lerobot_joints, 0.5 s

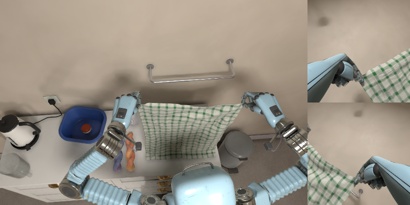R joints 48 84 29 124 89 -83 40, 400 -232 1439, 43 25 -87, 84 23 48, 0, tips 19 83 125, 19 93 128, 6 69 79, -10 65 58, -22 62 51. L joints 60 84 12 123 85 -79 44, 434 201 1443, 42 -26 -87, -85 24 -48, 0, tips 17 -79 126, 18 -94 128, 7 -71 80, -9 -65 57, -22 -62 51. Torso joints 444. Camera -44 156 2232, 52 -2 -86, -7 -100 -2
{"right_j1.pos": 47.8, "right_j2.pos": 84.0, "right_j3.pos": 29.1, "right_j4.pos": 124.2, "right_j5.pos": 89.3, "right_j6.pos": -83.1, "right_j7.pos": 40.1, "right_grip.pos": 0, "right_thumb_x.pos": 18.7, "right_thumb_y.pos": 83.0, "right_thumb_z.pos": 125.3, "right_index_x.pos": 18.8, "right_index_y.pos": 93.4, "right_index_z.pos": 128.1, "right_middle_x.pos": 6.4, "right_middle_y.pos": 68.6, "right_middle_z.pos": 79.1, "right_ring_x.pos": -9.5, "right_ring_y.pos": 64.6, "right_ring_z.pos": 57.7, "right_little_x.pos": -21.9, "right_little_y.pos": 62.2, "right_little_z.pos": 51.0, "left_j1.pos": 59.9, "left_j2.pos": 84.4, "left_j3.pos": 11.6, "left_j4.pos": 122.7, "left_j5.pos": 84.9, "left_j6.pos": -78.6, "left_j7.pos": 43.6, "left_grip.pos": 0, "left_thumb_x.pos": 17.4, "left_thumb_y.pos": -78.9, "left_thumb_z.pos": 126.4, "left_index_x.pos": 18.0, "left_index_y.pos": -94.3, "left_index_z.pos": 128.0, "left_middle_x.pos": 6.7, "left_middle_y.pos": -71.4, "left_middle_z.pos": 79.8, "left_ring_x.pos": -9.5, "left_ring_y.pos": -64.9, "left_ring_z.pos": 57.5, "left_little_x.pos": -21.5, "left_little_y.pos": -62.3, "left_little_z.pos": 50.7, "t1.pos": 443.6}

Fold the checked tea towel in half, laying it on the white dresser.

{"right_j1.pos": 55.2, "right_j2.pos": 93.5, "right_j3.pos": 29.7, "right_j4.pos": 116.8, "right_j5.pos": 103.5, "right_j6.pos": -88.5, "right_j7.pos": 42.6, "right_grip.pos": 1, "right_thumb_x.pos": 17.9, "right_thumb_y.pos": 101.6, "right_thumb_z.pos": 116.7, "right_index_x.pos": 22.3, "right_index_y.pos": 70.2, "right_index_z.pos": 118.5, "right_middle_x.pos": 7.4, "right_middle_y.pos": 67.8, "right_middle_z.pos": 75.0, "right_ring_x.pos": -9.7, "right_ring_y.pos": 64.6, "right_ring_z.pos": 58.0, "right_little_x.pos": -21.2, "right_little_y.pos": 62.2, "right_little_z.pos": 51.2, "left_j1.pos": 70.3, "left_j2.pos": 89.6, "left_j3.pos": 9.8, "left_j4.pos": 117.5, "left_j5.pos": 96.9, "left_j6.pos": -85.0, "left_j7.pos": 45.6, "left_grip.pos": 0, "left_thumb_x.pos": 18.4, "left_thumb_y.pos": -97.7, "left_thumb_z.pos": 118.9, "left_index_x.pos": 22.5, "left_index_y.pos": -73.1, "left_index_z.pos": 119.2, "left_middle_x.pos": 7.4, "left_middle_y.pos": -70.5, "left_middle_z.pos": 75.8, "left_ring_x.pos": -9.7, "left_ring_y.pos": -65.3, "left_ring_z.pos": 57.4, "left_little_x.pos": -21.3, "left_little_y.pos": -62.2, "left_little_z.pos": 51.1, "t1.pos": 443.6}
